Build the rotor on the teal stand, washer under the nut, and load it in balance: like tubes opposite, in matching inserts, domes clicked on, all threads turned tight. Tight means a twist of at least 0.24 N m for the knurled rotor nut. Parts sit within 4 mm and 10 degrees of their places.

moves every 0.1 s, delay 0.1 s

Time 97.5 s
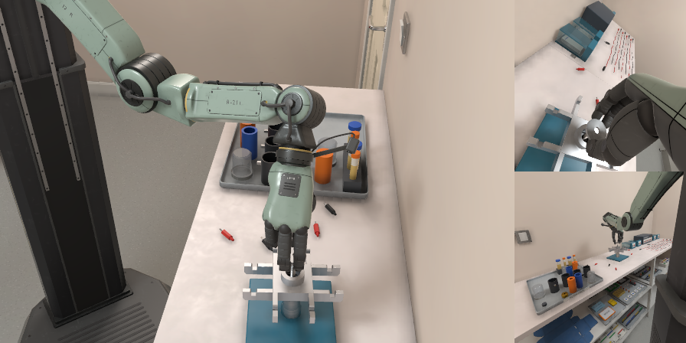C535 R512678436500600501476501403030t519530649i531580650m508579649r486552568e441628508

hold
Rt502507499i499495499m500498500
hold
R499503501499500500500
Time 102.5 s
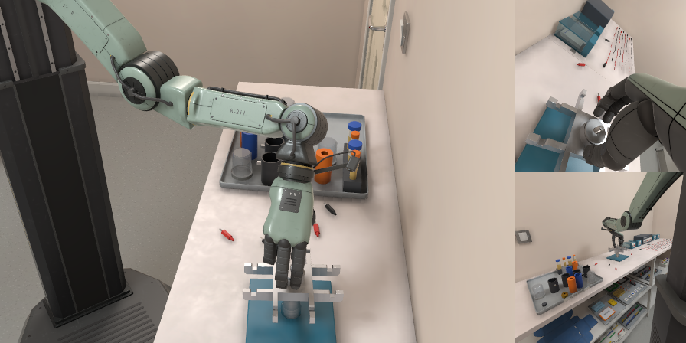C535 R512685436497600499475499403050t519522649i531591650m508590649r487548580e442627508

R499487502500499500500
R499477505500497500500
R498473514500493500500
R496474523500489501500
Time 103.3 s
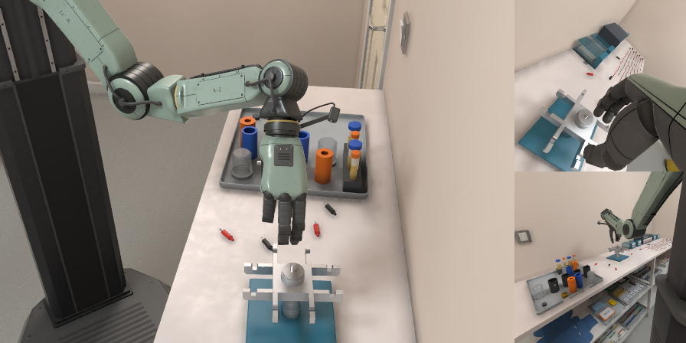C535 R509670453496600498505498400050t519522649i531591650m508590649r487548580e431639519

R494502540500481501500
R494502539500481501500
R494502539501481501500
R494503540501481501500
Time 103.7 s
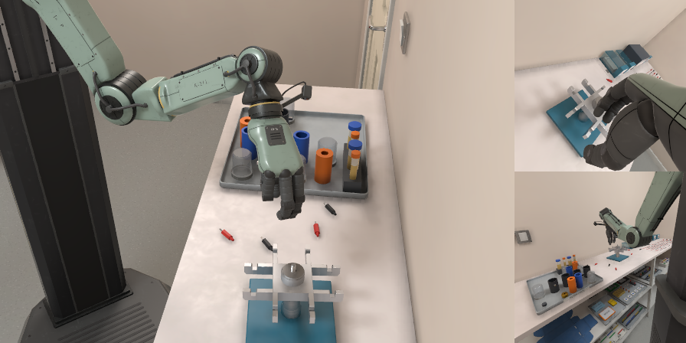C535 R507671468496600496530498405050t519522649i531591650m508590649r487548580e423645526

R494503539500481501500
R494502539500481501500
R494502539501481501500
R495502539501481501500
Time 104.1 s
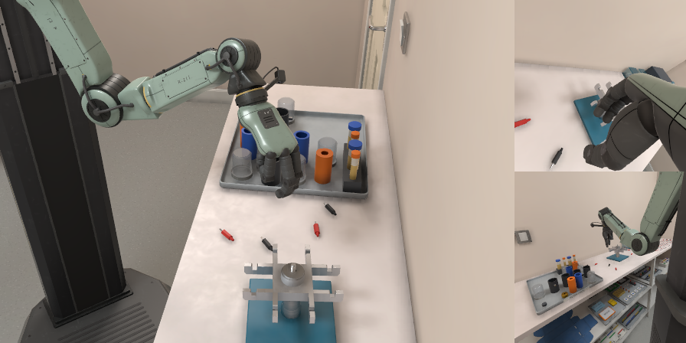C535 R505671486496600495556498417050t519522649i531591650m508590649r487548580e413651533

R495502539500481501500
R494503539500482501500
R494503539500482501500
R494502539501481500500
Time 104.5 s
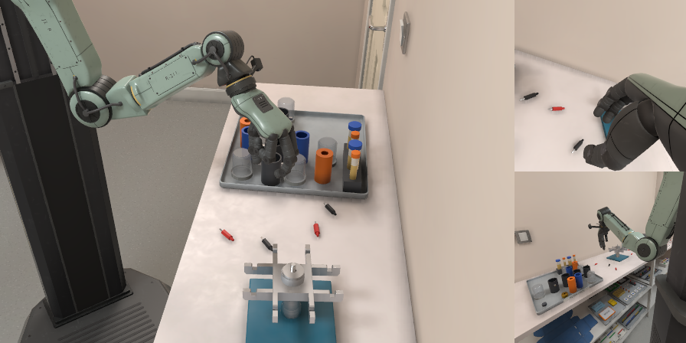C535 R502672503496600493577498437050t519522649i531591650m508590649r487548580e404654538

R494502539501481500500
R494502539500481501500
R494502539500482501500
R494502539500482500500
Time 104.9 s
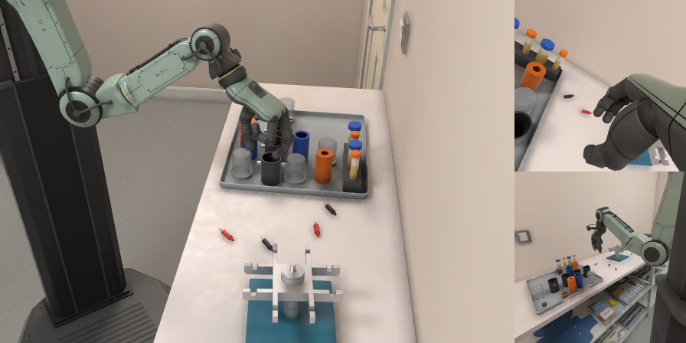C535 R500673520498600491592499462050t519522649i531591650m508590649r487548580e397656541

R494503539500481500500
R494502539500481501500
R494502539500481501500
R494502539501481500500
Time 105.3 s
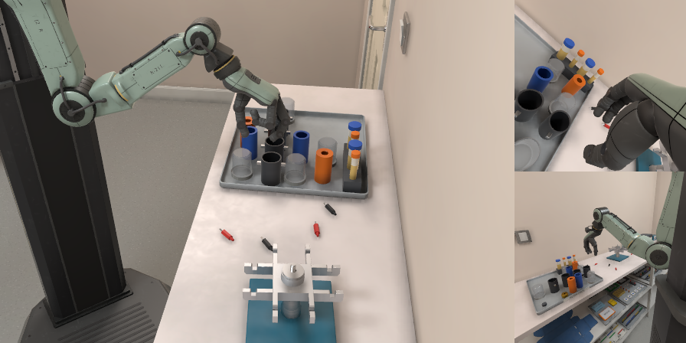C535 R497674538500599489599499490050t519522649i531591650m508590649r487548580e392657544

R494502539501481500500
R494502538500482500500
R494502539500481500500
R494502539500481500500
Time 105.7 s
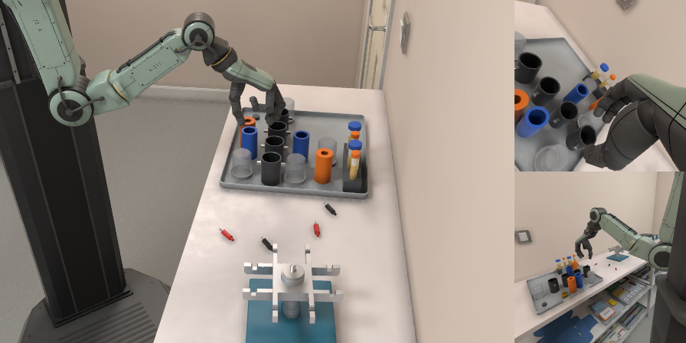C535 R495675555503599489598499518050t519522649i531591650m508590649r487548580e389658545

R494503539500481501500
R495503539500481501500
R495503539500482500500
R494504539500482500500
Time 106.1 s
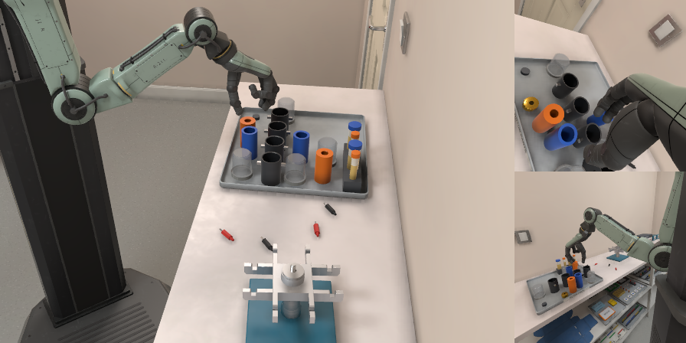C535 R493676573506599489589500546050t519522649i531591650m508590649r487548580e389658546

R494507538500481500500
R494510538501481500500
R494517538501481500500
R495524538500482499500
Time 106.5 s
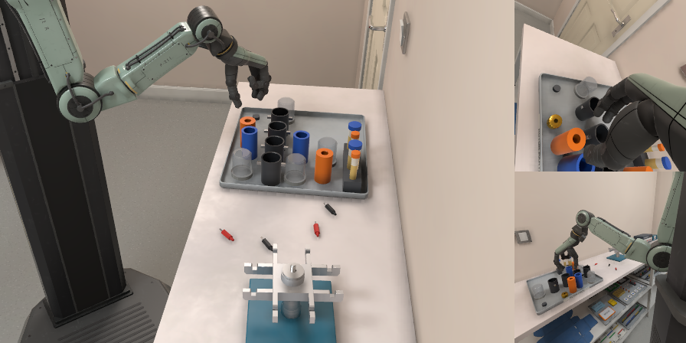C535 R490681592510599490569500572050t519522649i531591650m508590649r487548580e392657549

R496534532500485500500
R497543521501490500500
R498543510501494500500
R499535503
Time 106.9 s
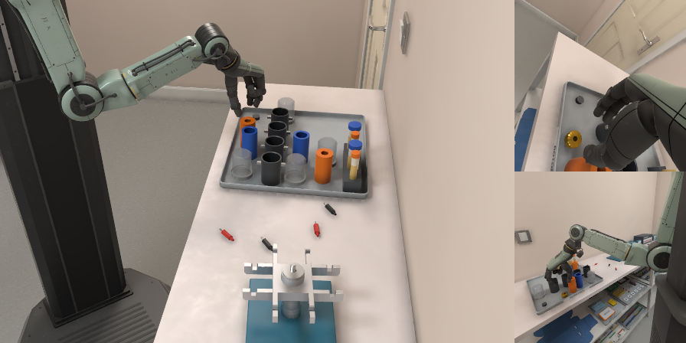C535 R489696602511599491557501582049t519522649i531591650m508590649r487548580e391657549

R500522499
R500509499
R500502500
hold
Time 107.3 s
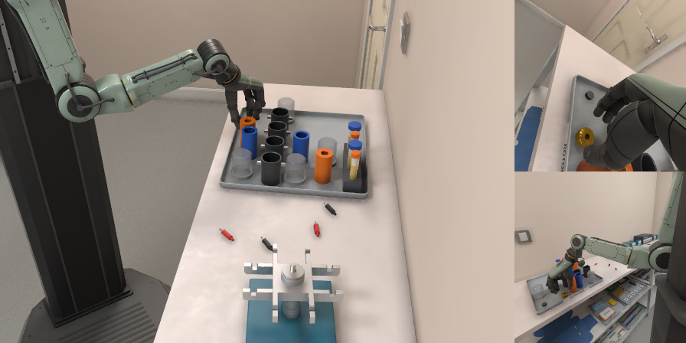C535 R489704602511599492556500583049t519522649i531591650m508590649r487548580e390657549

hold
R501505498m500501500
R501510497500501500500t500508499i500496499m500497499r500500499
R500514498t500501500i500498500m500499500r500500501
R500516499t500505500i500497500m500498500r500501500
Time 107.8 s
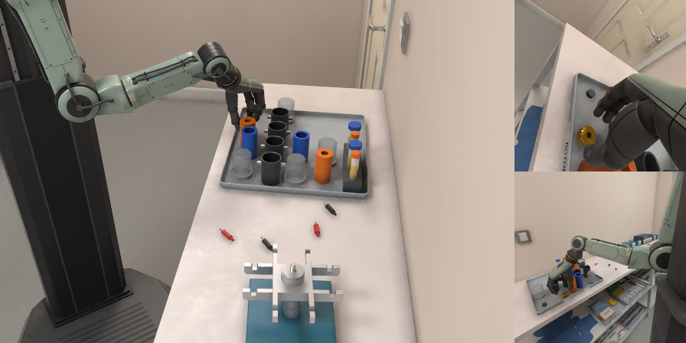C535 R489706602511599492556500583047t519523648i531590650m508590649r487548579e389657549

R500516499t501514497i499493499m499494499r500501497
R500513500t500499500i501500500m500499501r500499500
R500507500i500502501m500501501r500499501
Rt499490502i500504501
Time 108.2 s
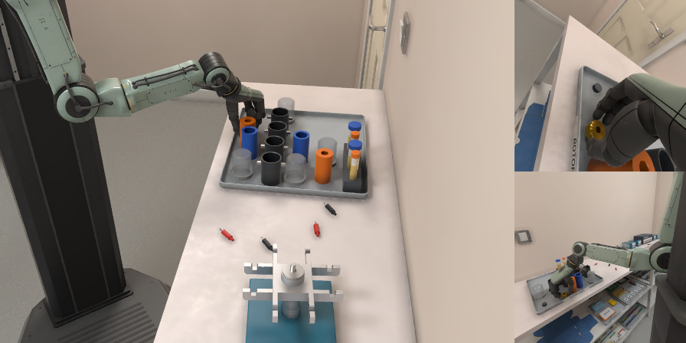C535 R489712602511599492557500582033t520533647i530584649m508585649r487549578e389658548

Rt500496501
Rt500499500
Rt500504500i500497500m500498500
Rt500506500i500494500m500495500
Rm500495500
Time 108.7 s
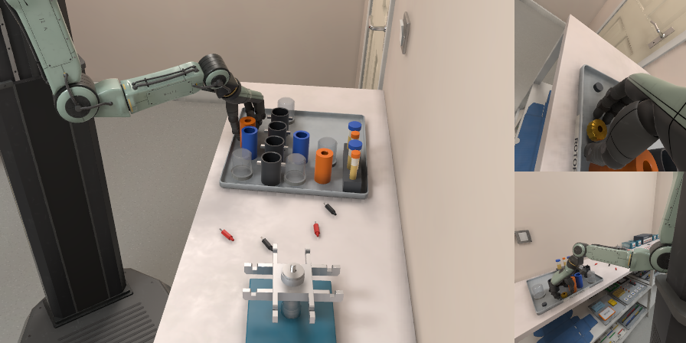C535 R489713602511599492557500583042t519526649i530586650m508587650r487548580e389658548

Rt500505500i500494500m500495500
Rt500505500i500494500m500495500
Rt500505500i500494500m500495500
Rt500505500i500499500m500495500
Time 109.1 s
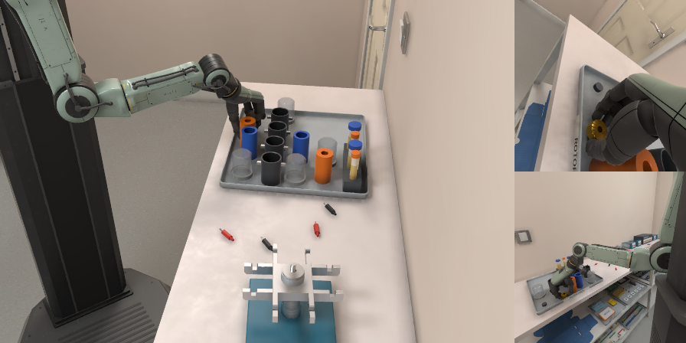C535 R489713602511599492557500583029t519532649i530579650m508580650r487548580e389658548

Rt500503499i500497499m500499499
R500501500t501508498i500495499m500498499r500500498
Rt501512497i499492498m500495498r500500496
R500498500t502514497m500494498
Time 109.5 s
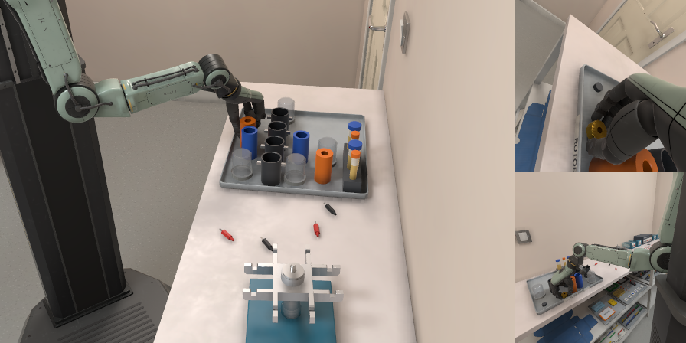C535 R489713602511599492557500582027t519532649i531578650m508579650r487548579e389658548

R500489500i499492498m500494498r500500496
R500476500r500500497
R500462500r500500497
R500452498r500501497
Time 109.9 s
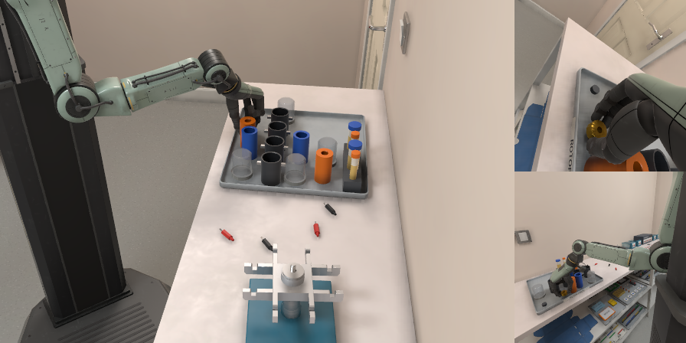C535 R489708602512599492556500583026t519533649i531578650m508578650r487548574e389658549

R502451489500501500500
R504455479r500501497
R505464467500502500500
R507473456500503500500r500501497
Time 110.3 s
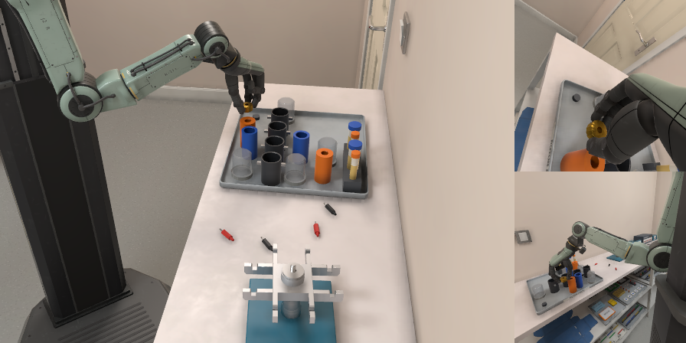C535 R490686595512599492557499582026t519533649i531577650m509578650r487549570e392657548

R507483450500503501500
R508489448499503501500
R508494447499503500500r500502499
R508497447499503500500
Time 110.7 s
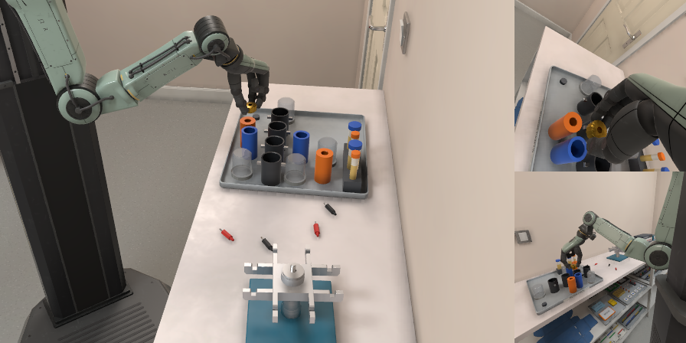C535 R493679573512599492561499579026t519533649i531577650m509578650r487550568e394657545

R508498447499504500500
R509498447499504500500
R508498447499503501500
R508498447499503501500
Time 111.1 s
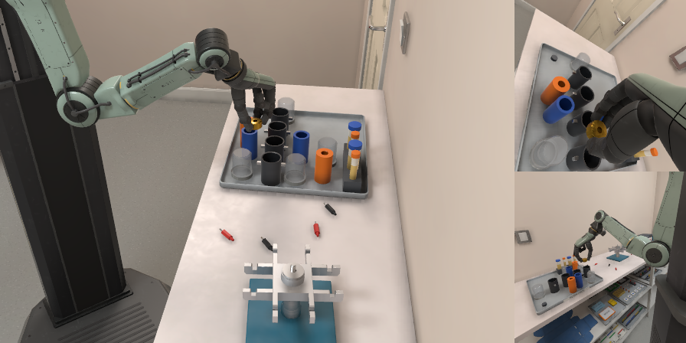C535 R496678553511599492565499576026t519533649i531577650m509578650r487552567e396657542

R508498448499503500500
R508498448500503500500
R508498447500504500500
R508498447499504500500
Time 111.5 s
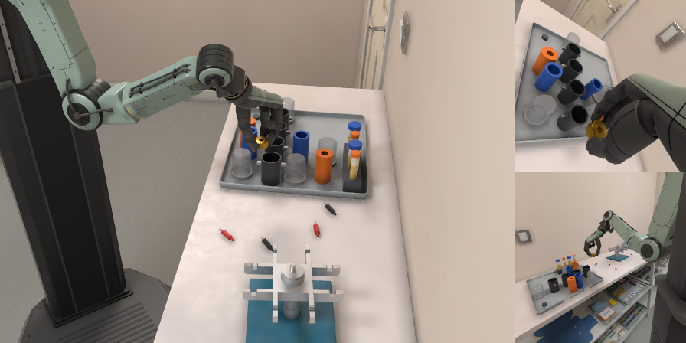C535 R499677530511599492568499573026t519533649i531577650m509578650r487552567e402655535

R508498448499503500500
R508498448499503500500
R508498448499503500500
R508497448499503500500
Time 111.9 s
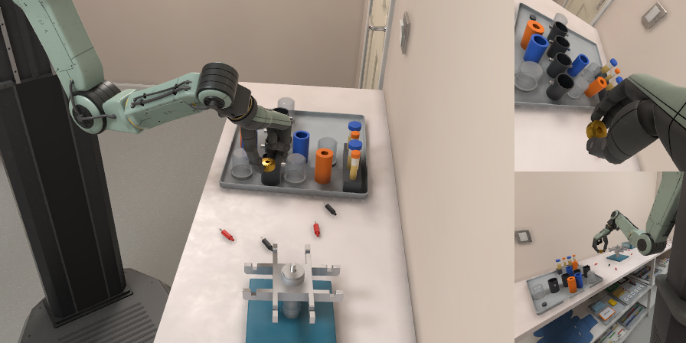C535 R502677503510599491572499569026t519533649i531577650m509578650r487552567e410650523

R508497448499504500500
R507498448499504500500t503514496
R507498448499503500500
R508497448499503500500
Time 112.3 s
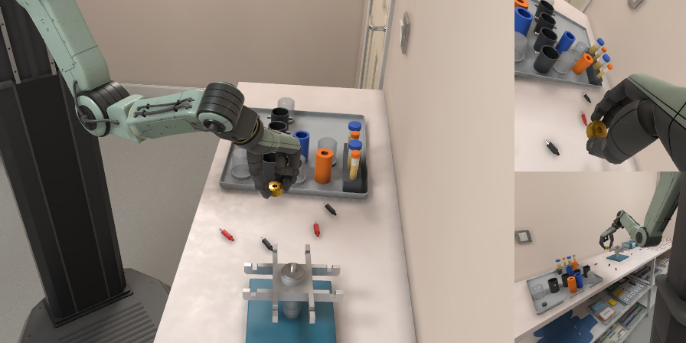C535 R505676480509599490575499566025t520534649i531578650m509578650r487552567e417644511

R508497448499504500500
R508497448499504500500
R508497448499503499500
R507497450499503499500
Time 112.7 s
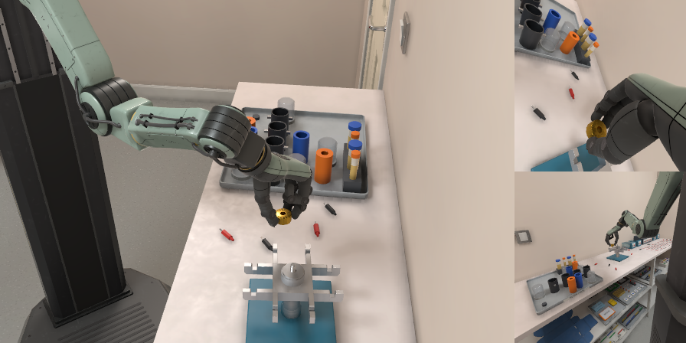C535 R508675460508599490578500562025t520534649i531578650m509578650r487552567e422637500

R506498455499503500500
R506498462499502500500
R504501475
R502504487499501499500
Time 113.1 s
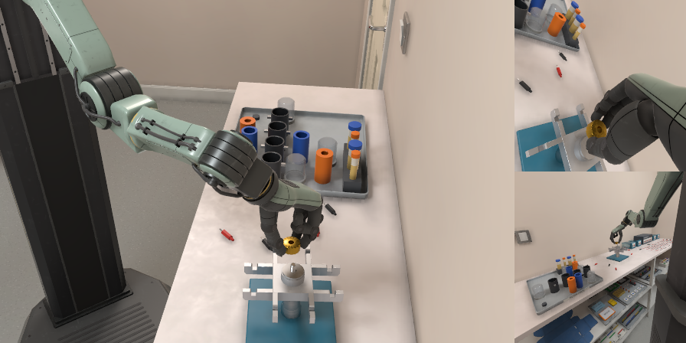C535 R511675439508599489580500559025t520534649i531578650m509578650r487552567e428624487

R501504496
hold
hold
hold
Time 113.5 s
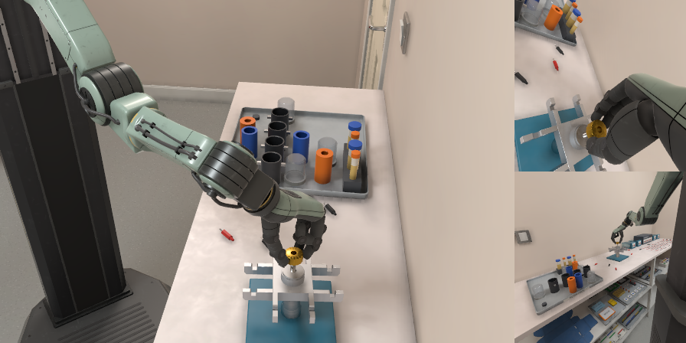C535 R511676436509599489581499559025t520534649i531578650m509578650r487552567e428622485

hold
R500504499501500502500
R500508499502500504500
R501509499t501513497i498491497
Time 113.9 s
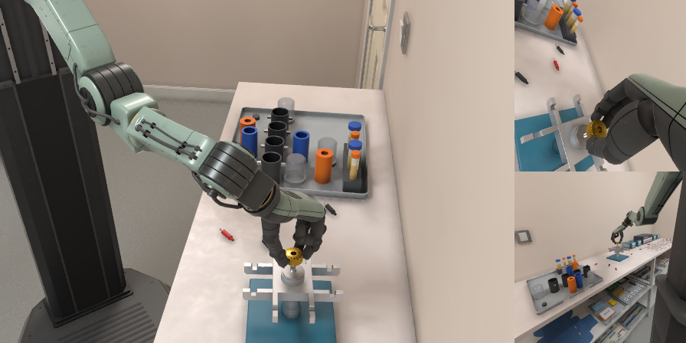C535 R511678436507599490581501559025t520534649i531578650m509578650r487552567e430620484

R501509500500502501500
R500506501500508500500
R499501501500515500500
R499500500500518500500
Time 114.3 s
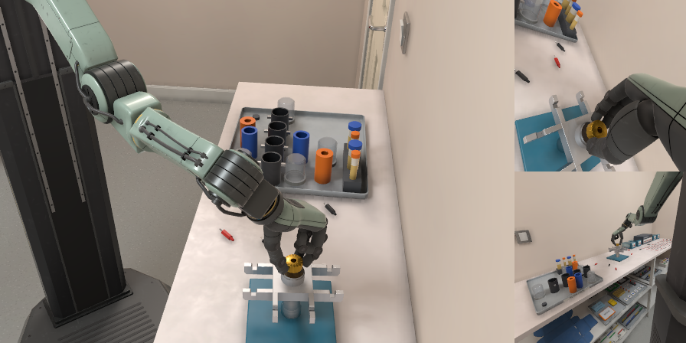C535 R512681435505599490584501554025t519533649i531577650m508578649r487552567e429621485

R500500500500518500500
R500500500500518500500
R500500500500518500500
R500500500500518500500
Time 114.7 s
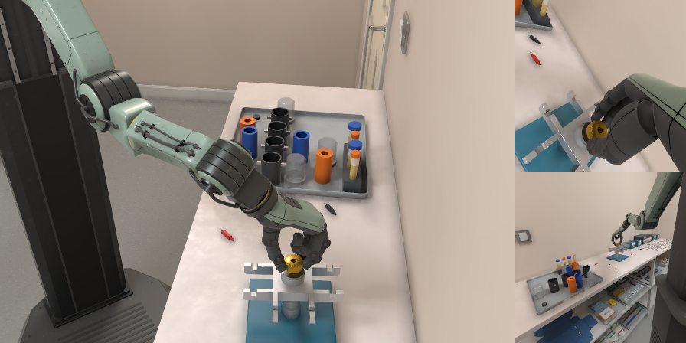C535 R512681436501599490596501526025t518533649i531577650m508578649r487552567e424630492

R500500500499518500500t504514496i499492498
R500500500499518500500
R500500500500517500500
R500500500500511500500
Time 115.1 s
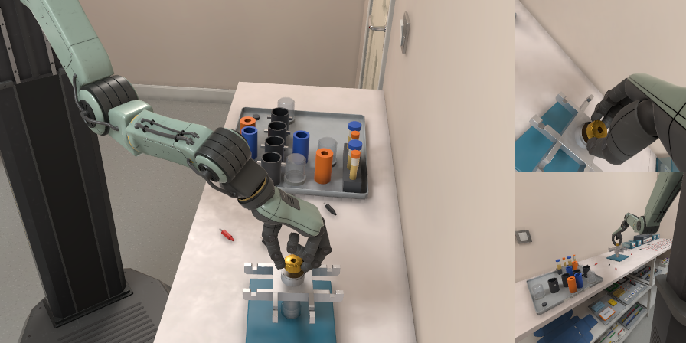C535 R512681435499599489600501502025t519534648i531577650m508578649r487552567e423635497

hold
hold
Rt502510498i499493499m500496499
Rt501503500i500498500m500499500
Rt500499500i500501500m500501500
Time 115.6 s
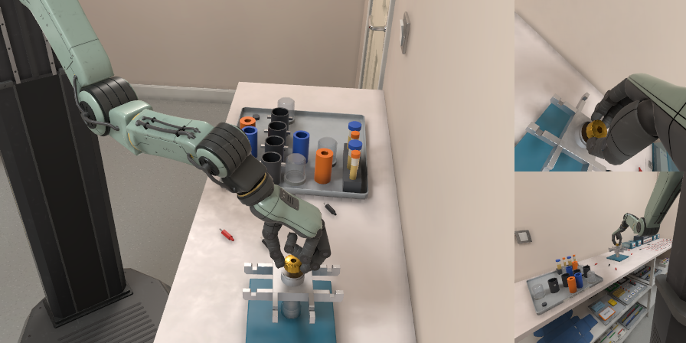C535 R512681435498599490600501492026t520533649i531578650m509578650r487552567e422636499

hold
Rm500501500
Rt500499500i500501500m500501500
Rt500497500i500503500m500503500
Rt500493500i499508500m500507500r500498504
Rt500491500i499510499m500510500r500497507
Rt500490500i500511499m500511500r500497508
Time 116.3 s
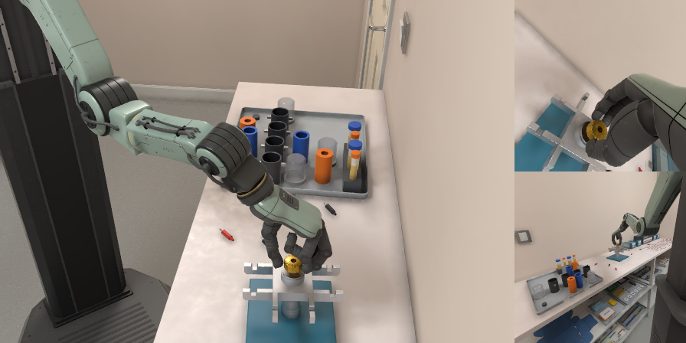C535 R511681435498599490600501492035t519529649i531583650m508583650r487551568e422636499

Rt500492500i500508500m500508500r500499507
Rr500500505
Rr500500503
Rr500500502
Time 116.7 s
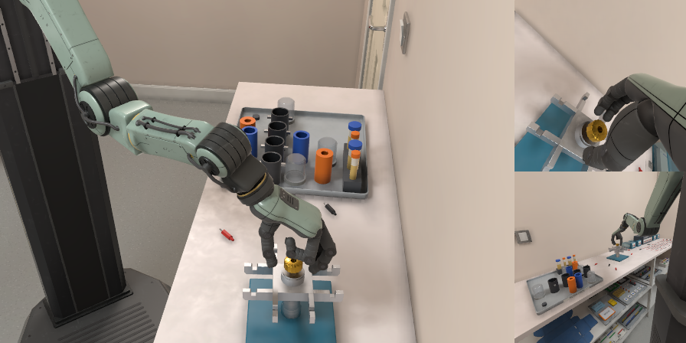C535 R511681435498599490600501492058t519518649i531594650m509595650r487549578e422636499

R501500500
R506503503500499500500
R512505506
R515504507501499500500
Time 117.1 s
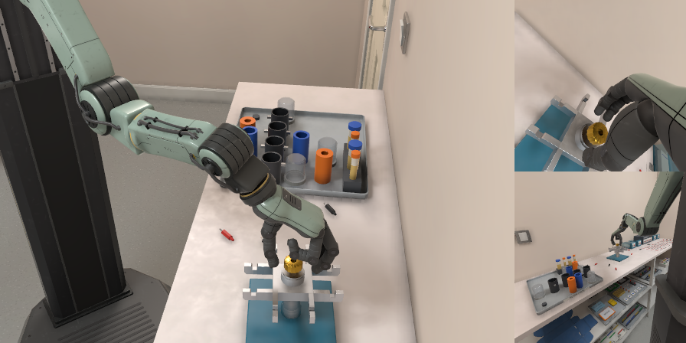C535 R514682437498599490600501493058t519517649i531595650m509595650r487549579e424635499

R516501507501499500500
R518500507500498500500
R519499505t500505500
R519499498501499499500t499509500
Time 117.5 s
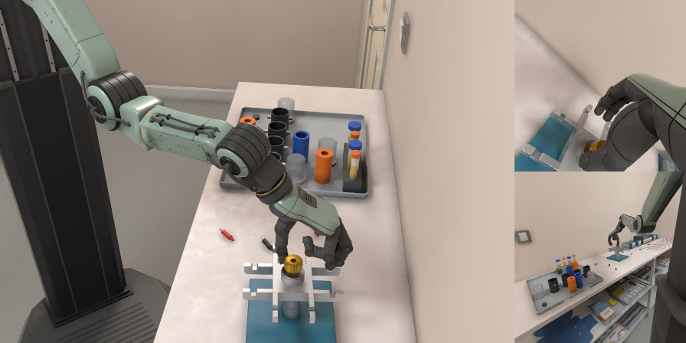C535 R521682440498600491600502495066t522510649i531595650m509595650r487549579e428632498

R518500489501498499500t497511500
R510500481t494511499
R500500477500498499500t490508499
R489500480t488501499
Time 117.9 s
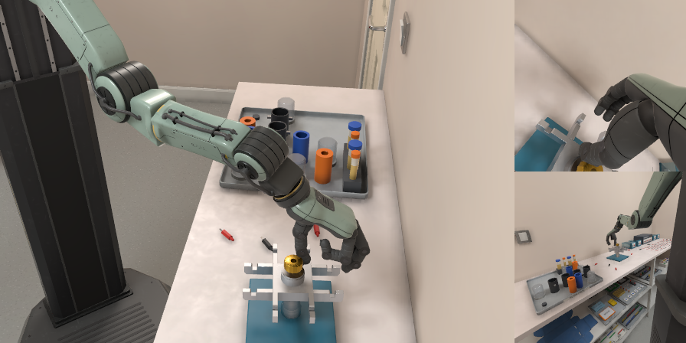C535 R527682435498600492600501497048t525528648i531595650m509595650r487549579e433625493

R480500485500498500500t489494500
R476502496500498500500t493488501
R478503508501498500500t498484502
R486502517501498500500t503486501
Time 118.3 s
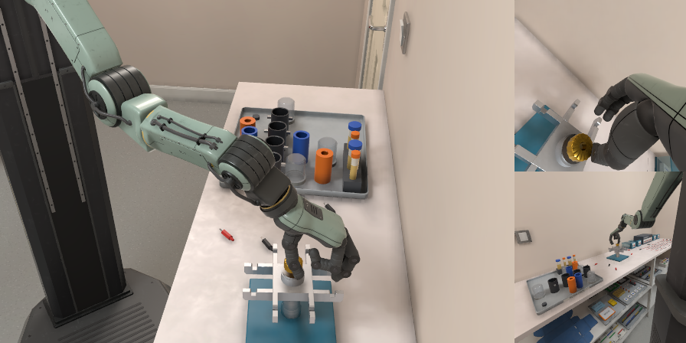C535 R519682432499600492600501499053t510522648i531595650m509595650r487549579e428628493

R496501522t507490501
R507501520501499500500t509495501
R515501515501498500500t510501501
R519500506t508507501
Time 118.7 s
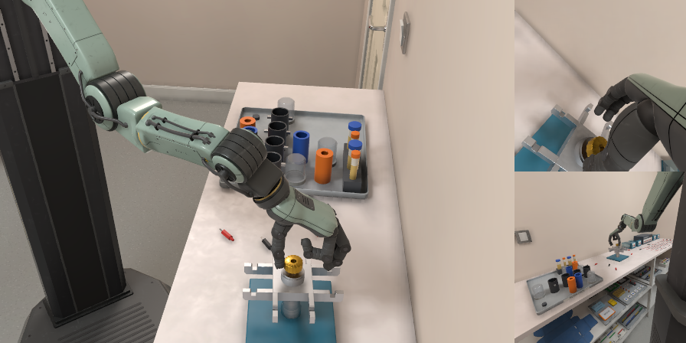C535 R520682440499600493600501502071t518504648i531595650m509595650r487549579e428631496

R520500497501499500500t505512500
R514500486501499500500t500515500
R507500479t495515499
R496499478500498499500t491511499
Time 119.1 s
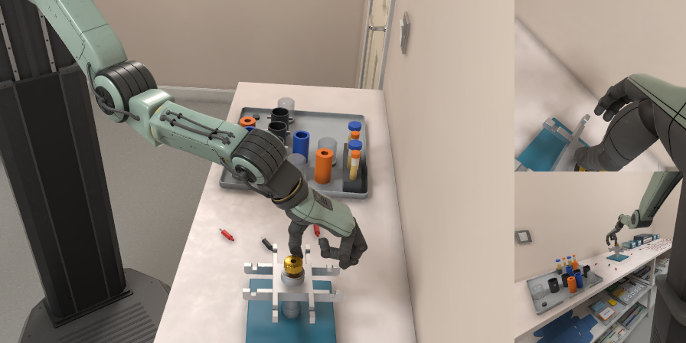C535 R526682438498600494600502503060t532515649i531595650m509595650r487549579e433625494

R486500480500497499500t488504500
R478502488t486495501
R475503498501498500500t488485502
R478504510t493479502
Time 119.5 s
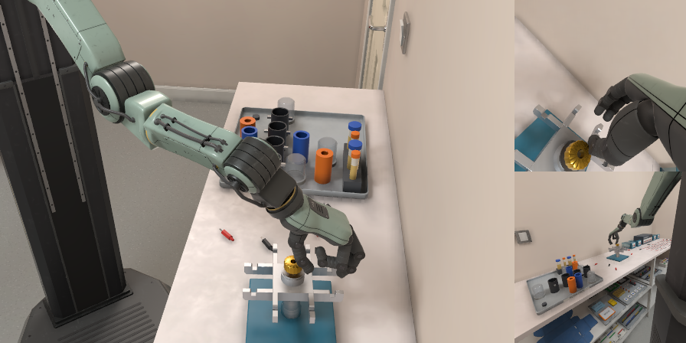C535 R521681432500600494600501505041t513535646i531595650m509595650r487549579e430625490

R486504519501498500500t501477502
R499502523501498500500t507484501
R510501521t510493501
R518501513501499500500t509500501
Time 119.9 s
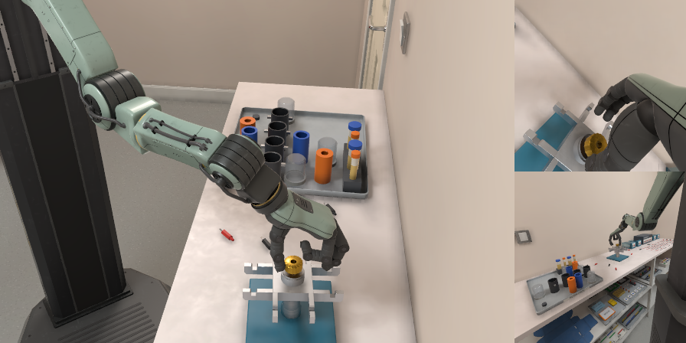C535 R518682438500600495600501508069t512507648i531595650m509595650r487549579e427629494

R521500502501498500500t508507501
R518499491t503512501
R511500483t497515501
R502500479500498499500t492514500
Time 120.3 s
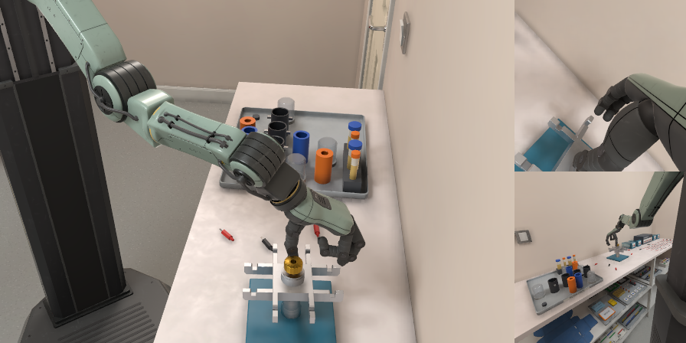C535 R526682439499600497600501509066t533510649i531595650m509595650r487549579e434623491

R493500477500497499500t486513500
R484501481t482505499
R477502489501498500500t483494500
R475503502501497500500t489485501
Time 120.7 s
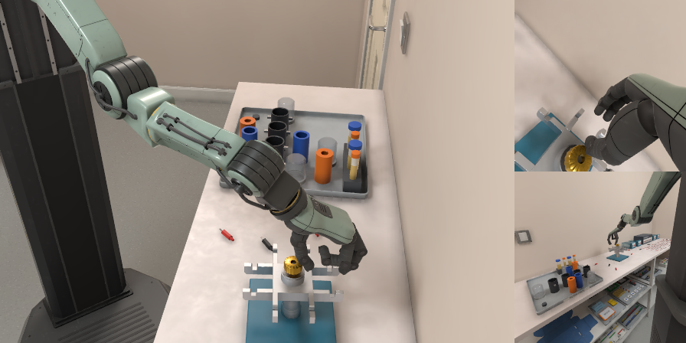C535 R522682432500600497599501511039t516536646i531595650m509595650r487549579e432621487

R480503514t496480502
R492502522501498500500t504482502
R504501523t508490501
R514501518501499501500t511497501
